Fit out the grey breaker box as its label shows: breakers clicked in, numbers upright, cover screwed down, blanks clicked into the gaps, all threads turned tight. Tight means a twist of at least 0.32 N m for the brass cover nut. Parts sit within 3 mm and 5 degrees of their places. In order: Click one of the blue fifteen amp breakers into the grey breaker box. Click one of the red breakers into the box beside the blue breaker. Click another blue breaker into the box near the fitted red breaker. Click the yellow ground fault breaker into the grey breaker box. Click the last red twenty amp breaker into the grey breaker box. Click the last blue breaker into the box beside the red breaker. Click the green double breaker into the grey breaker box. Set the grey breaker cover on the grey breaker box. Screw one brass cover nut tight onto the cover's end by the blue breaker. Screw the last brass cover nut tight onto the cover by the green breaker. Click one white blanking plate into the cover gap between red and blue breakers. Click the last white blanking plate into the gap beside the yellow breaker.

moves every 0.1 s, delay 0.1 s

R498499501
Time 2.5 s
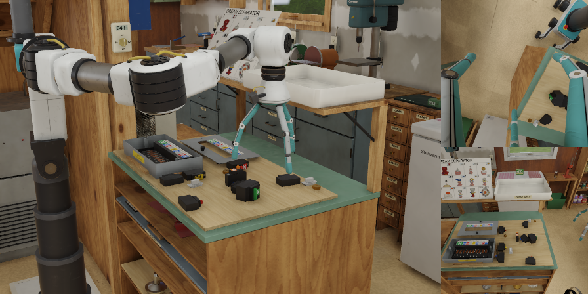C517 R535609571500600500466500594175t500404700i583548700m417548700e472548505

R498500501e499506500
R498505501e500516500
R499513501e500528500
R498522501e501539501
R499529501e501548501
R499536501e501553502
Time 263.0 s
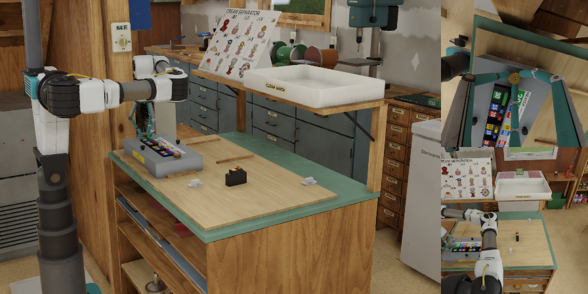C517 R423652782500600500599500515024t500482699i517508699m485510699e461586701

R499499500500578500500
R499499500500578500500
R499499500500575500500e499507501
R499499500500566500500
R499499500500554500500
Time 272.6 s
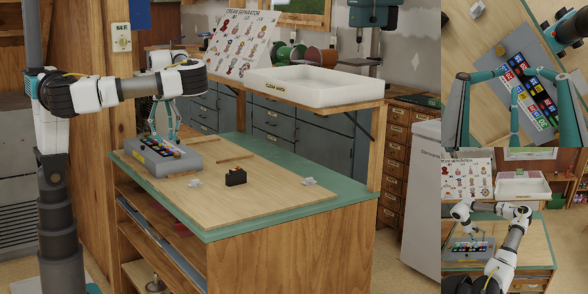C517 R454641726509599487422515560046t500471700i526515699m474515699e479571656

R540499420495516493500e495491423
R540500420495516493500e491496422
R540500420495516493500
R538503422495516493500
R533514432496514494500
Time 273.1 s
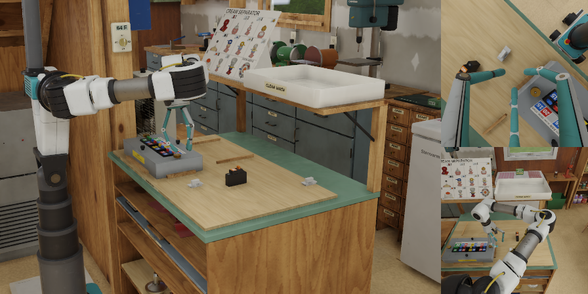C517 R471641695514597479438525574046t500471700i526515699m474515699e478568626

R526527445497511495500
R516536465498507497500
R508536481
R502525493
R500514498
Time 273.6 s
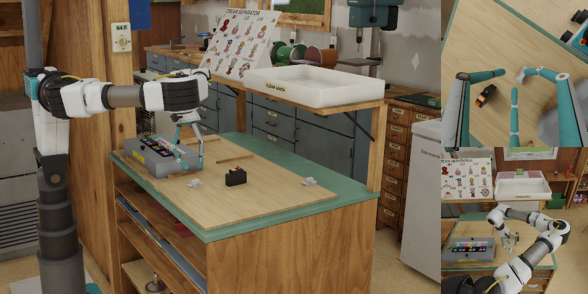C517 R480652677516595474448530580046t500471700i526515699m474515699e474573608

R499505500
hold
R499500501500500499500
R499499501
hold
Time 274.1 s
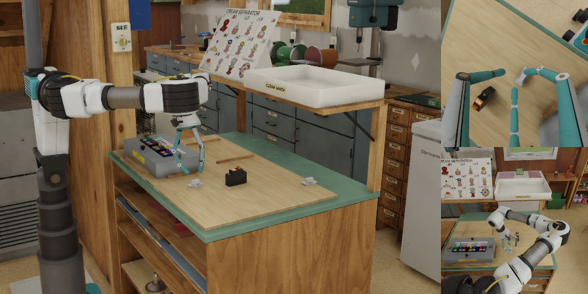C517 R480654677516595474449531580046t500471700i526515699m474515699e474575608

R498500501
R498508501500501500500
R498518501
R499525501e501508502
R499526501t500502500i498499500m502499500
R499521501t500504499i495497499m505497499
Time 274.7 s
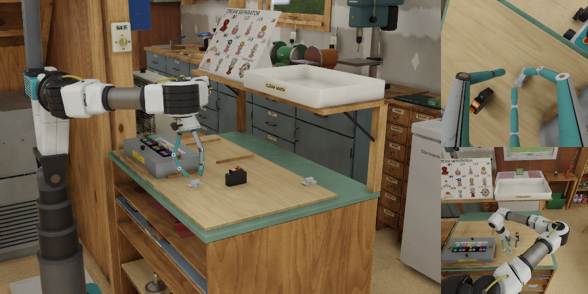C517 R480659677516595474449531581046t500471700i526515699m474515699e474577609

R499514501t500502500i499499500m502499500
R498508501t500504500i496498500m504498500
Rt500504501
R498501501t500505500i496498500m504498500
R498500501t500505500i496498500m504498500
